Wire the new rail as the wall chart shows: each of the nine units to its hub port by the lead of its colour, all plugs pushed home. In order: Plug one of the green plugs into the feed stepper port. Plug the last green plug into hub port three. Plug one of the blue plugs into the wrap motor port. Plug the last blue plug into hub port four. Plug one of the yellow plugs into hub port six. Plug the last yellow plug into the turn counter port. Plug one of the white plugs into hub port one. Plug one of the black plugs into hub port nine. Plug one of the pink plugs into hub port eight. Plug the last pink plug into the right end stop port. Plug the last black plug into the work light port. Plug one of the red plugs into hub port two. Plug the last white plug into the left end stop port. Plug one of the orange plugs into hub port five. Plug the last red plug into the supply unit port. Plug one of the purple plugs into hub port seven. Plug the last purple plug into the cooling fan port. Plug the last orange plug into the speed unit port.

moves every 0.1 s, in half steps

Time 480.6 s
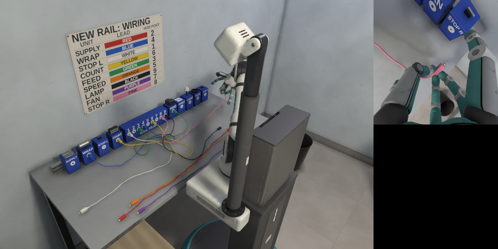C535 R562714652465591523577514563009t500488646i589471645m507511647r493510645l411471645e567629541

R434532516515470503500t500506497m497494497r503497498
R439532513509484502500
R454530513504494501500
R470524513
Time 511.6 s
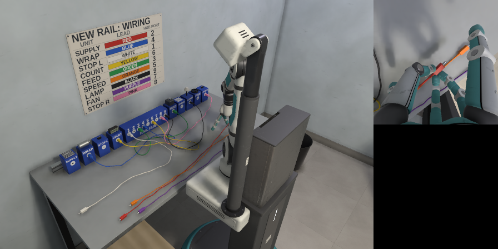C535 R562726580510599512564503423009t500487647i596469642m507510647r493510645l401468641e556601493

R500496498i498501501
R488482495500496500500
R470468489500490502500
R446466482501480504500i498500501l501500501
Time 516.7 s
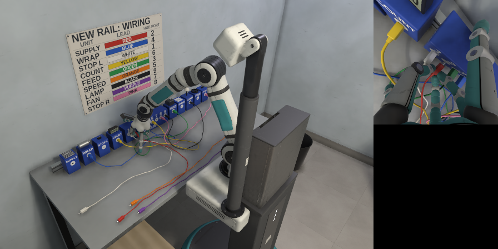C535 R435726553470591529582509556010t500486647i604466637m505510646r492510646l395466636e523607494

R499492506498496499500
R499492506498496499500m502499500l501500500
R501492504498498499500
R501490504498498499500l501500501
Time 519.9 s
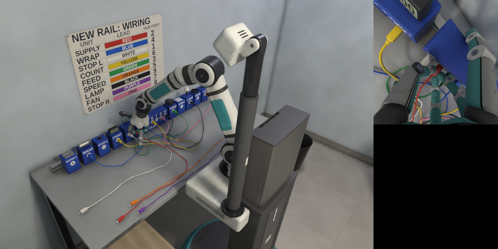C535 R433724555471593524579508561008t500489645i591470644m505510646r491510646l410471645e522608496

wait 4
R500498502t500521486i499500500m490483487r513484487l499500499
R498496507500500502500t500512492i505499497m495490493r508490493l492497495
R494496510t500499499i515495490m503500499r501500499l485495491
R494496510502500501500t500493501i519494487m507505501r498505500l483494489
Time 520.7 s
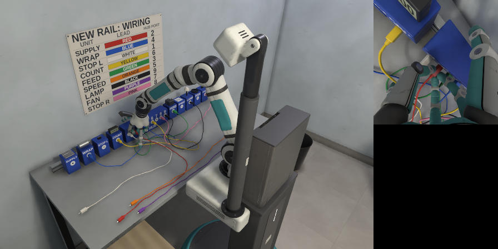C535 R432724556471593524578508562012t500487645i600468639m505511645r490512646l400468639e522608496

Rt500492501m508505501r499505500l486495489
Rt500493502i509497492m507505502r499504500l490497492
R500496502500500502500t500498501r499502501l494498495
Ri503499498m507504503r499500501
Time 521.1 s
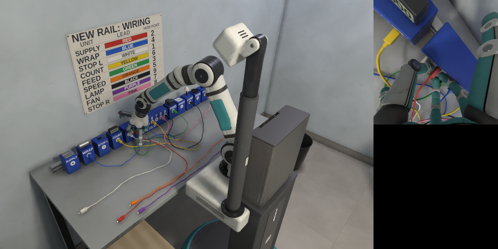C535 R432724557471592525579508561020t500482646i612464630m507514645r489516646l387464629e521608496

R502494501i501500500m508504503
R502490501i501500500m509504503
R506482499t500496501m510506503r499501500
R509472496m510505503
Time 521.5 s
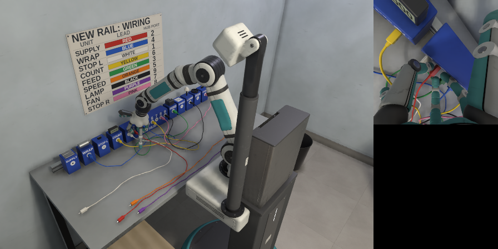C535 R432722556470592525579509561025t500479647i613463629m511518647r488516647l387464630e523608495

R509466485500498500500t500498500m510505502r499502500
R505462470499492496500t500498499m508504501r499502499
R500464449501484494500m500501499
R488472427502476491500t500499500m496498499
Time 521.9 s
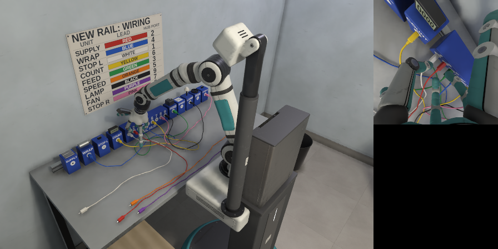C535 R432714547471593523573506568033t500477646i613463629m518521648r487518646l388464630e527605491

R478480411502468489500m495497498r499501500
R470486396501462487500m496498499
R466492387501458485500
R463496381499456488500
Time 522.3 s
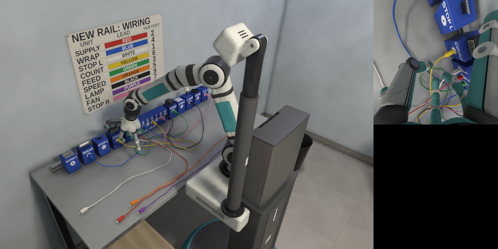C535 R425712524475595517550498586030t500477647i613463629m514519646r486518646l388464630e527604485

R461500382499454488500
R459502382499452488500
R459504382498452490500
R459506382498454490500
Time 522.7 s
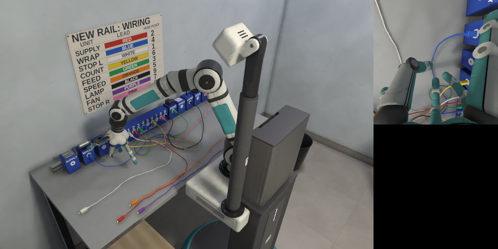C535 R417713500478597509520495598030t500477647i613463629m514519646r486518646l388464630e521606480

R459508382498454492500
R457510383496452493500
R459512382494452493500
R459514384495452495500
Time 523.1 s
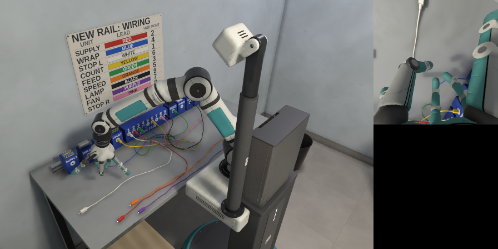C535 R408716474483599501484496599030t500477647i613463629m514519646r486518646l388464630e511611474

R458516389495454497500
R463518398496458499500
R468522411496462499500
R474522426496470499500
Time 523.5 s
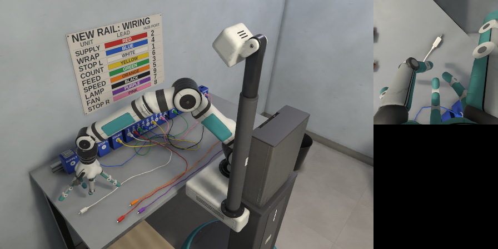C535 R399720451487599494453499588030t500477647i613463629m514519646r486518646l388464630e501618467

R480524443496478499500
R487526464496484501500
R493522481498490500500
R500508492
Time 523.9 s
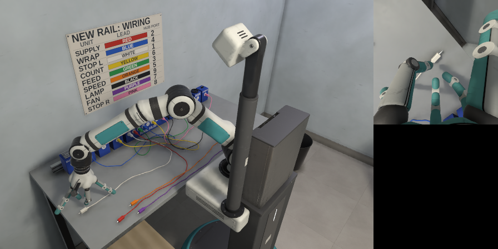C535 R395727441489599490441501581030t500477647i613463629m514519646r486518646l388464630e495623464

R503500497
R502496500499500502500
R502498501
hold
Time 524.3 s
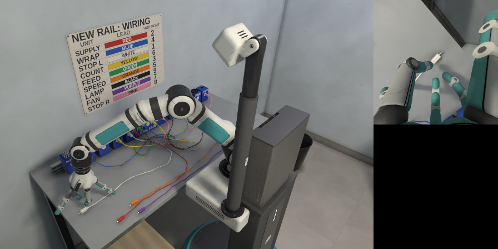C535 R395727441488599489441502581030t500477647i613463629m514519646r486518646l388464630e495623464

R501504498t500503500m499498500r501499500
R501522487500500498500t500502499i499500500m499499500
R502536483t500505498i498500502m498496499r502497499l501500501
R502538489t500502500i500499500m499499500r501499500l500500499
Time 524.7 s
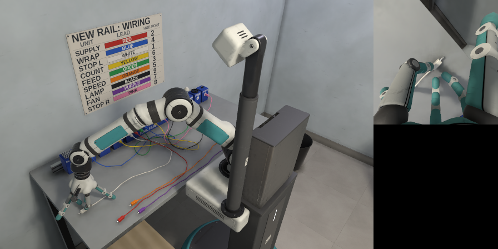C535 R395731439489599489441502581026t500480646i611464631m513517646r487517646l388464630e493626463

R503528497498500500500t500501500i502499498
R502516501t500503499i501500499m498497499r502497499l501500500
R502508501t500501500i501500499m499499500r501499500l497499497
R504504499t500503501m498497501r502497501
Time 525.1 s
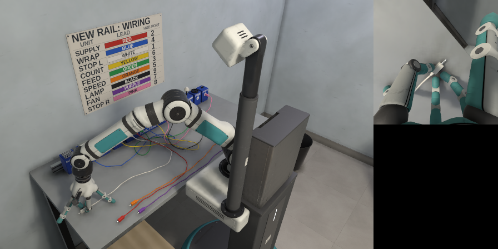C535 R395736439489599489441503581021t500483645i611464631m511515646r489515645l392465633e491627463

R504502499m498497501
Rt500504500m497496500r501498501
Rt500505500m496495500r502497501l497499497
Rt500505500m497495500r502497501
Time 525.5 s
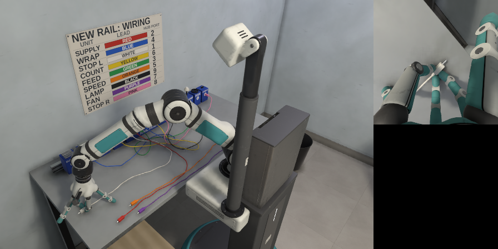C535 R395736439489599489441503581012t500487647i610464631m508511647r492512646l390464632e491627463

Rt500503500m497495500r502497501
Rt500503498m498497498r500499499l498499498
Rt500506496i500500499m496495496r502497497l500500499
R503496497t500510493i497501503m495492493r504494495l503501503
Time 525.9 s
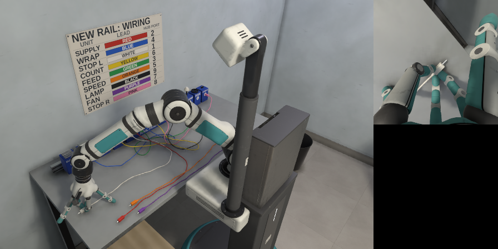C535 R395736439489599489441503581010t500488646i609464633m507510647r492511646l391464633e491627463

R504484499t500511494i494502505m494491494r504493496l506502505
R502468500t500509495i494502505m495492495r504495497l506502505
R502460501t500507497i494502504m496494496r503496498l505502504
R502456501i495502504l505502503
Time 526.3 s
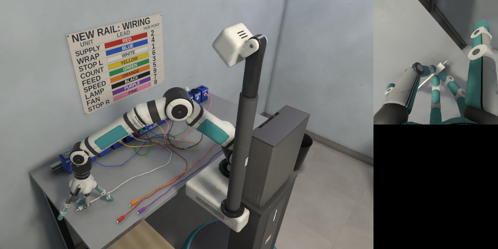C535 R395731439489599488441503581009t500488646i603466638m507511647r493511646l397466638e493625463

R502462501
R502480500i496502503l503501502
Ri499500501l506502503
hold
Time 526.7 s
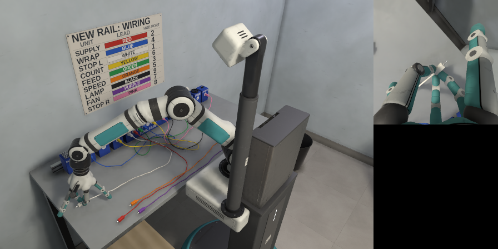C535 R395726439489599488441503581009t500488646i599468641m507511647r493511646l402468641e495624463

hold
R507478513502506501500l505501503
R511458528502514501500
R517456552503528503500
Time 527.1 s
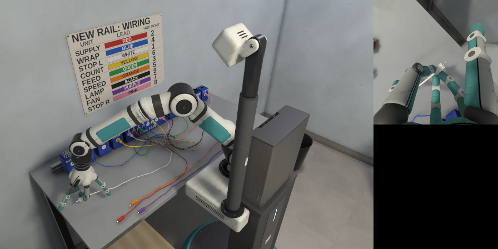C535 R396722442488599490446502584009t500488647i599468641m507511647r493511646l408470644e497621464

R521468571506540507500
R529478592506550509500
R531484603505556511500t500508496m495492496r503495497l500500499
R532490614503560514500t500509495m495491495r504494496
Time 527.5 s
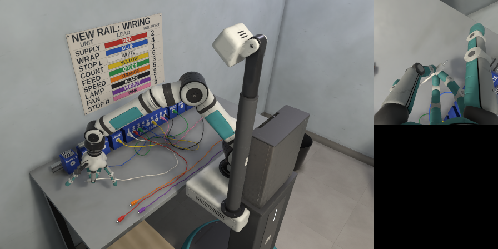C535 R402717465478598501485496599009t500488647i599468641m507511647r493511646l410471645e507613470

R532494616502562516500m494491495
R533500618502562518500t500510494l501501500
R531504618501562520500r504494496
R526508615499558521500
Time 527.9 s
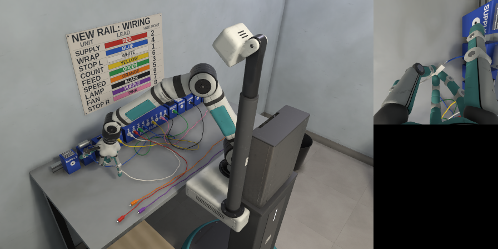C535 R408717491468594513533498595009t500489646i599468641m507511647r493510646l411471645e516608476

R523510610497554521500
R515514597496546519500
R508518583497534515500
R499520562498522511500
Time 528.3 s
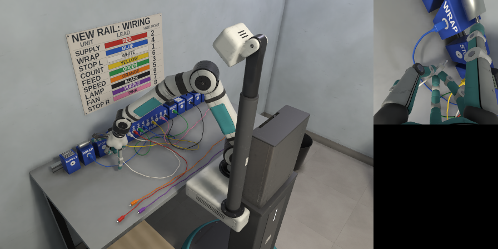C535 R410721510462590521558506581009t500489646i599468641m507511647r493510646l411471645e518608482

R494516543499514506500
R495508522501506504500t500508496m495492495r504495497
Rt500506497m496493496r503496498
hold
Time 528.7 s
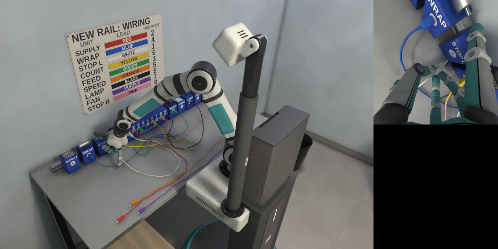C535 R409723516460589523563508577009t500488647i599468641m507511647r493511646l411471645e515609483

Rt500507496
R502498501t500506497i501500499l499500500
R498500509t500505497i502500498m497495497r502497498l497499499
R493502514500502500500t500504498i504499497m498495497r501498499l495498498
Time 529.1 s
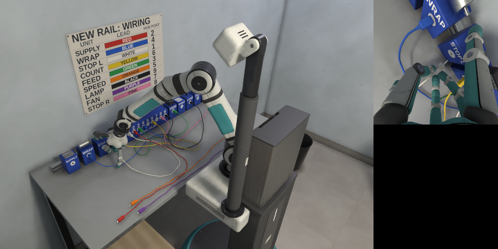C535 R408723516460589523563508577009t500488647i597468642m507511647r493511646l410471645e515609484

R491504513t500503498i507498495m498496498l493497497
R494506510i508497494l493497496
R498510507t500504498i507498494l494498496
R499514504i506498495r501499499l495499497
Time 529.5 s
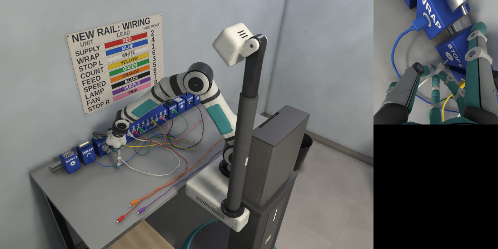C535 R406726519461589523563508577010t500487647i601467639m507511647r492511646l402468640e512611485

Rl496499497
Rt500503498i506498495l497499498
Rl497499498
Ri506498495
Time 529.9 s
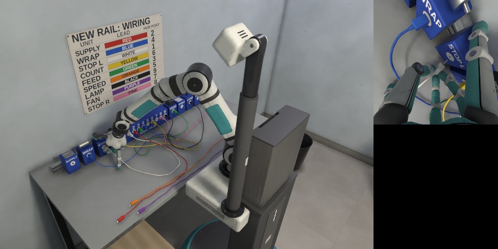C535 R406727519461589523563508577010t500487646i602467638m507511647r492511646l398467637e511611485

R502500500500500502500t500503499m498497498l498499499
R497502503i505498496l498499499
R494502508501500504500
R492498510
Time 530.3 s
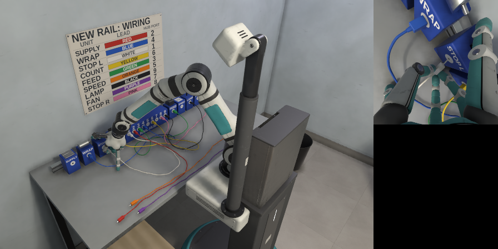C535 R405728520459588524563509577010t500487647i606465635m507511647r492511646l395466636e511612485

R492494508500502500500i503499498r500499500l497499498
R494492501497510497500
R497490497497518495500
R495486495496520493500
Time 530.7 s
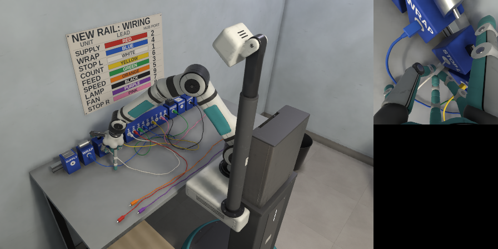C535 R403726520464590526570508571011t500487647i608465634m507511647r491511646l394465635e509613485

R493486496494522493500i499501501m500496498r502499499
R493486498494522493500
R496488499495520495500l498499498
R498492499
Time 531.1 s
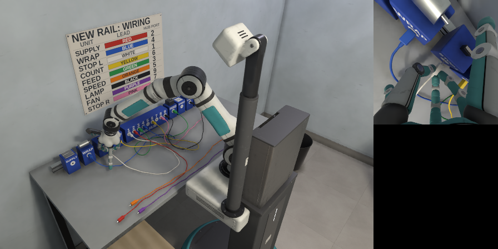C535 R402724519472592526580507559011t500487647i607465634m507511647r492511646l394465635e506615485

Rm499497499
R500496502500502500500
hold
hold
Rt500506497m498495497r503497498l497499497
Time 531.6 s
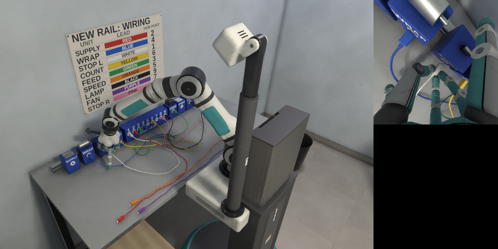C535 R402724519473593527581507558011t500487647i607466634m507511647r492511646l394465636e506615485

R502496501500496502500t500513492i499500501m494489493r507491494l498500498
R500496502500494502500t500521486i497501502m490483488r511485489l499500500
R499496504500496500500t500525482i495501503m487480484r513482485l501501501
R496498507t500524483i495501504m487480484r513482486l502501502
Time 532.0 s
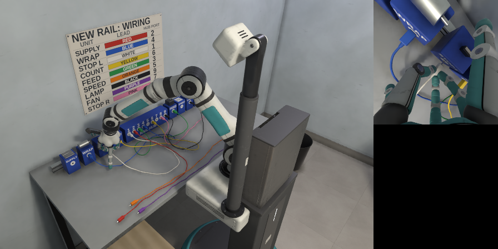C535 R402724519472592526580507560008t500489646i605466636m506511647r492510646l395466636e506615485

R494498510i494502504l504501503
R492496510i494502504
R494496510r513483486
R493498512i495502503l501500501
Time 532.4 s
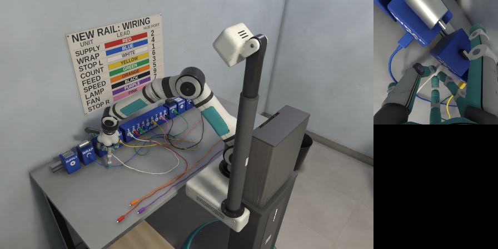C535 R401724520473593526579507560008t500489646i598468641m505511646r491510646l400467640e505616486

R491498513
R489498515i496501502
R489498515
R491498513500500502500i497501501
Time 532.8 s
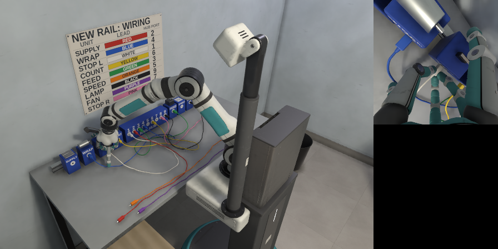C535 R400724521473593526579506561008t500490646i593470643m504511646r491510646l400467640e504616486

R491498515
Ri497501501
hold
hold
R500500502500500500500
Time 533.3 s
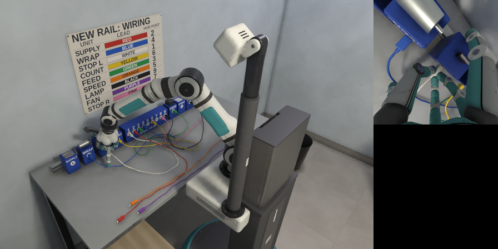C535 R400724521473593525579506561008t500490645i591471644m504511646r490510646l400467640e503617486

hold
hold
hold
R502498500500500500500
hold
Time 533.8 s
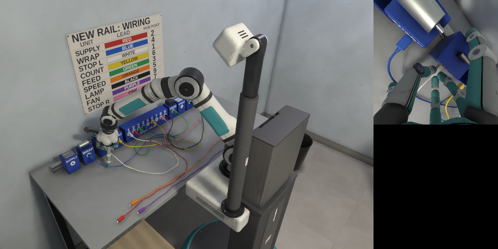C535 R400724521474593525579506561008t500490645i592470644m505511646r491510646l400467640e504616486

hold
hold
hold
R502498500
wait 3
R500498502t500521485i498500501m489481486r513484487
R496498509500500502500t500512492i506498497m495488492r508490493l495499496
R493498514501500504500t500498499i511496494m502499498r501500499l494498495
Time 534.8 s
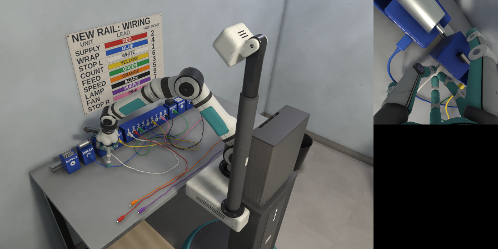C535 R400724521474593525579506560008t500490645i592470644m505511647r491510646l400467640e504616486

R493498512t500492501i516495489m507504500r498505501l489497491
Rt500491501i512496491l491497492
Rt500492501i511496491m507505501r501504500l493498494
R500498502t500497501m506503502r500502500
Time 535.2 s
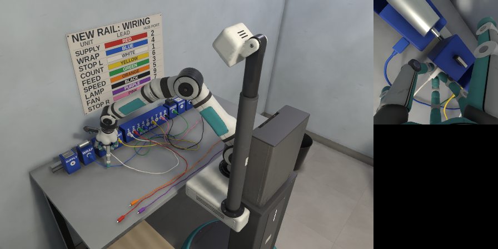C535 R399724523472593525579507560019t500482646i607465634m507513645r489515647l390464632e503617487

Rt500500501m507503503r500501500
Rt500502500m508503503r500499500
Rm508503503r500499500
R503494503m509503503
R504490501m510504503
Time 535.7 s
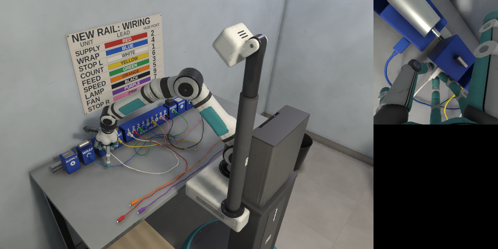C535 R399724522472593525579507560020t500481647i613463629m508515646r489515647l387464629e503617487

R506482499t500498500m512505503r499502500
R507472496m511505502
R514466488502496500500t500497500m509503501
R523462476501490498500t500497500m508503501r498502500
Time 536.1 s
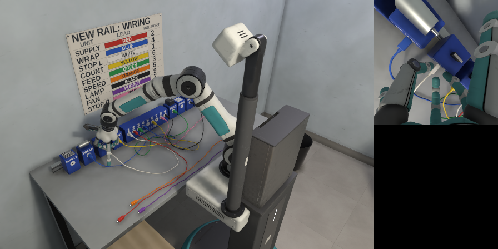C535 R400720522472593525579507560028t500480647i613463629m515519648r488517647l387464629e506614486

R533462459501482494500m501501500
R545470440501470487500m495499499
R553480423501458485500m493498498
R560488415500450484500
